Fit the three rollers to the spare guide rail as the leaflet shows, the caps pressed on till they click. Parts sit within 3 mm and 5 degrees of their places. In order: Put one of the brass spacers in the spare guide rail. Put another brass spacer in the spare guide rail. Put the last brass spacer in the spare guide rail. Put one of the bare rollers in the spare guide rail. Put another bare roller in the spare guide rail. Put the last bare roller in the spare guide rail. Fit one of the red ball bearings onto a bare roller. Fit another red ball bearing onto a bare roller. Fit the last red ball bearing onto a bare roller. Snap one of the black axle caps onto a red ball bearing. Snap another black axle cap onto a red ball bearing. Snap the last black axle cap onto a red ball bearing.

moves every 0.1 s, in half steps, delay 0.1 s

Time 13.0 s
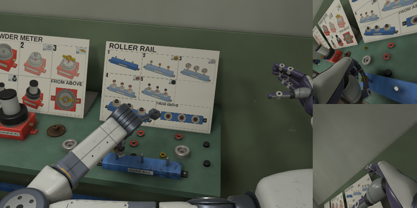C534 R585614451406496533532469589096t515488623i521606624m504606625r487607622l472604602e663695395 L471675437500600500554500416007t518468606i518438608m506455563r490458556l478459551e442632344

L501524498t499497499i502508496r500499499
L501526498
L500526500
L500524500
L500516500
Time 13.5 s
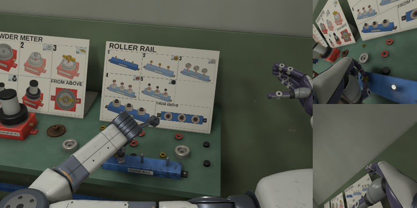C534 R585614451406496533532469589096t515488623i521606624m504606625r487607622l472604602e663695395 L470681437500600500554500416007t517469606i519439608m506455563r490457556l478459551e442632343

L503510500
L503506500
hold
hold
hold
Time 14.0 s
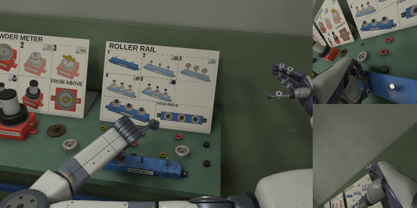C534 R585614451406496533532469589096t515488623i521606624m504606625r487607622l472604602e663695395 L471682437500600500554500416007t517469606i519439608m506455563r490457556l478459551e442632343

Lt500498499i500504498
L500498500t501500500i500501500
Lt500502500i500498500
L500492500t499505501i500496500
L502464501t499507500i499492499m500500502r500501502l500501502
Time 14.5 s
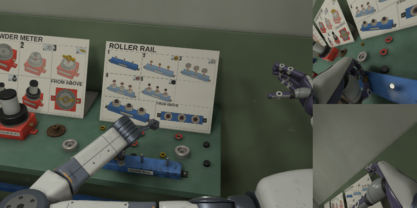C534 R585614451406496533532469589096t515488623i521606624m504606625r487607622l472604602e663695395 L471681437500600500554500416012t517472607i518435608m506455563r490457556l478459551e442632343

L499436504m500500505r500503503l500501504
L492426522500496500500i499496500m500500506r500502506l500501503
L480436546500492500500m500500506r500501504l501501505
L469468574500486500500m500500505l501501504
L461498593500480500500i500501500m500501505r500500502l501501504
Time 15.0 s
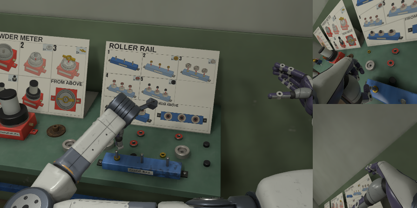C534 R585614451406496533533469589096t515488623i521606624m504606625r487607622l472604602e662695395 L467667446500600500559500419019t517476607i517430608m506455571r490460562l478461557e444641354

L459518601499476502500r500500502
L459526601499476502500r500500502
L460530600502476501500r500500502e543528589
L459536599502476501500r500500502e545520583
L462544588500478503500r500500502e546516576
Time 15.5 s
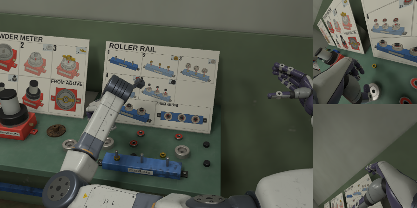C534 R585614451406496533533469589096t515488623i521606624m504606625r487607622l472604602e662695395 L455674474501600499576498435018t517476607i517431608m506456574r490460565l479461559e455652379

L468550575502482504500e541514560
L480546549503488503500
L489538522
L493522505
L497508500502498501500
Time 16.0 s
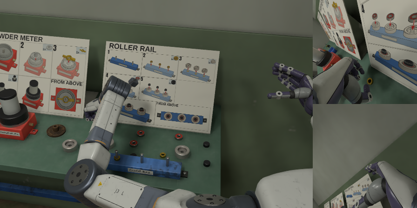C534 R585614451406496533533469589096t515488623i521606624m504606625r487607622l472604602e662695395 L451683483501600500580499440018t517476607i517431608m506456574r490460566l479461559e461655388

L500502500
hold
hold
L498514499
L498528499
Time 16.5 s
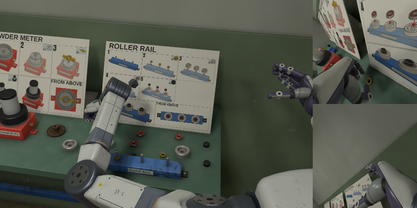C534 R585614451406496533532469589096t515488623i521606624m504606625r487607622l472604602e663695395 L452684483500600500580500441018t517476607i517431608m506456574r490460566l479461559e461655387

L500532500
L502526501
L500518500
L498510499
L500504500
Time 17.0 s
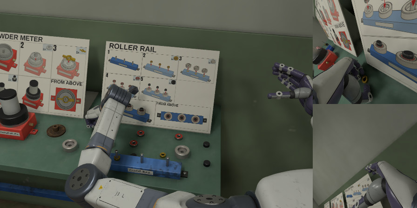C534 R585614451406496533532469589096t515488623i521606624m504606625r487607622l472604602e663695395 L452690483500600500580500441018t517476607i517431608m506456574r490460566l479461559e462658387

Lt500499499
Li499499500
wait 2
Lt501495501i500504501
hold
Lt501496500
Li500505501
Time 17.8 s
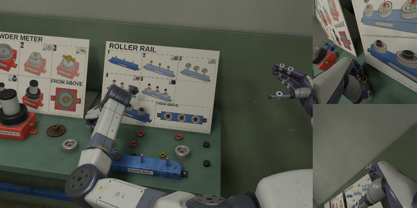C534 R585614451406496533532469589096t515488623i521606624m504606625r487607622l472604602e663695395 L452690483500600500580500441011t517471607i517434608m506456574r490460566l479461559e462658387

Lt500499500i501505500
Lt500503500i501505500
Lt500502500i500501500
Lt500498499i500501499m500500499r500500499
Lt500495498i500503498m500500497r500500497l500500498
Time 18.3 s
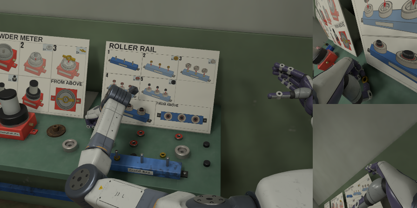C534 R585614451406496533533469589096t515488623i521606624m504606625r487607622l472604602e663695395 L452690483500600500580500441009t518471606i518439607m506456574r490460565l479461559e462658387

Lt501493498i501505498l501500497
L500494500t500495498m500500497r500500497
L501484498i501506498m500500497r500500497l501499497
L506466490500502500500t500495498i501507498m500500497
L520450473500504500500m500500497r500500497l500500498
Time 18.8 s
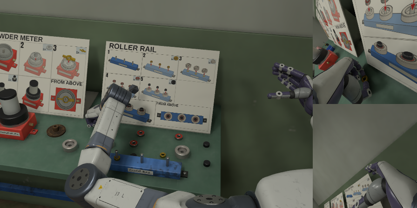C534 R585614451406496533532469589096t515488623i521606624m504606625r487607622l472604602e663695395 L453686482500600500580500440006t518469606i518439608m507456568r490460561l479460555e461657386

L537444453500508500500m500500497r500500497l500500498
L550446435500510500500
L560454423500510500500m500500497r500499498l500499498e468484452
L565460416498510499500
L565466414498512499500
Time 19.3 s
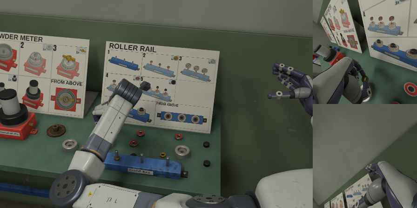C534 R585614451406496533532469589096t515488623i521606624m504606625r487607622l472604602e663695395 L467673463500600501574501433006t518469606i518439608m507456564r490459558l479460552e454653376

L565472414497512500500m500499498r500499499l500499499
L568474413497512500500
L568478413498512499500
L567482415498510499500r499499499l500499499
L561486421498508499500e485474477
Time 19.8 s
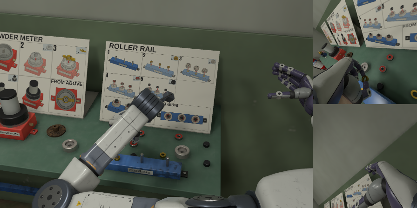C534 R585614451406496533532469589096t515488623i521606624m504606625r487607622l472604602e663695394 L485667441499600501567501426007t518469606i518439608m507455563r490458556l478458551e449650366

L549496436498506499500e484468476
L530508458e492478485
L517512480497502497500e495496490
L505508494
hold
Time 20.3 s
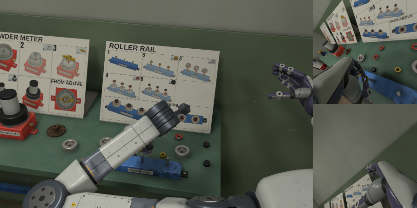C534 R585614451406496533532469589096t515488623i521606624m504606625r487607622l472604602e663695394 L490668433500600500566500425007t518469606i518439608m507455563r490458556l478458551e447646362

hold
hold
L502502504
L501506508
L502512507
L502518504
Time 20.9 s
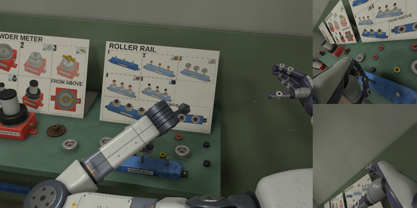C534 R585614451406496533532469589096t515488623i521606624m504606625r487607622l472604602e663695394 L491670434500600500566500424007t518469606i518439608m507455563r490458556l478458551e447647363

L500520500
L498518499
L500516500
L500516500
L500518500
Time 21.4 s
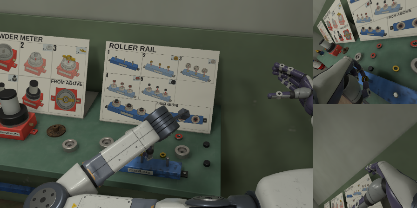C534 R585614451406496533532469589096t515488623i521606624m504606625r487607622l472604602e663695394 L491674434500600500566500425007t518469606i518439608m507455563r490458556l478458551e447647361

L500522500
L500524500
L500526500
L500524500
L500520500
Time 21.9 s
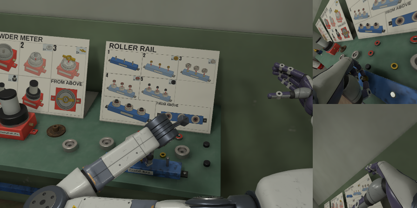C534 R585614451406496533532469589096t515488623i521606624m504606625r487607622l472604602e663695394 L491681434500600500566500424007t518469606i518439608m507455563r490458556l478458551e447648359

L500514500
L500508500
hold
hold
L502500501t500497499i501506497r500499500
Lt500499500i500502499r500499500
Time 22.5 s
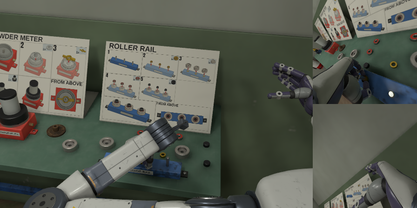C534 R585614451406496533532469589096t515488623i521606624m504606625r487607622l472604602e663695394 L490682434500600500566500425007t518469606i518439608m507455562r490458556l478458551e447649359

L502498501t500501500i500499500r500501500
L500492500t500503500i500497500r500501500
L500468500t500505500i500495500
L505444504t499508499i499492499m500501505r500501504l500502503
L522440521502498501500t499504500i499494500m500501506l500501503
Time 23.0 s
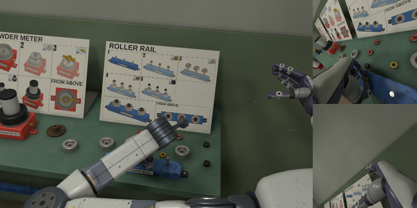C534 R585614451406496533533469589096t515488623i521606624m504606625r487607622l472604602e663695394 L491676434500600500566500425015t517474607i518433608m507456564r490458557l478458551e447648361

L542456540500496500500i499497500m500500506r500501507l501502506e535516589
L560486559500494500500t500499500m500500506l501501502e544508603
L566516564499492502500m500500505r500500504l501502503e541492594
L555544549500494500500m500500504r500500502l501501503e535500564
L535556532500496500500r500500502e524514533
